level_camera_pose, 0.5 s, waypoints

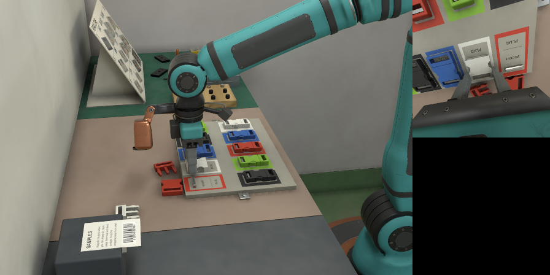R -41 588 982, 1 100 0, 14 0 -99, 46. Camera 614, 0 47 88, 100 1 0
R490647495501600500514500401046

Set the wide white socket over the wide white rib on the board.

R490647495501600500514500401056
